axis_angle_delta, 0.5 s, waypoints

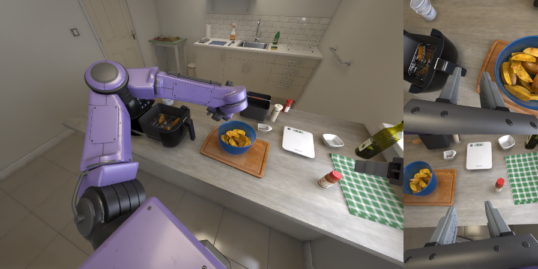R 481 -168 370, 60 24 -76, 37 -93 0, 50. L 534 313 265, 36 55 -76, 37 -83 -42, 35. Base. Head 38 46. Camera 114 49 645, 54 43 -72, 62 -78 0

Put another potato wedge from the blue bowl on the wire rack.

right position: 0.0 0.1 0.0; rotation: 0.29 -0.24 0.93 0.1
left position: 7.5 -3.9 -8.1; rotation: -0.65 0.72 -0.23 33.4
base: 0.0 0.0 0.0
head: -0.1 0.0
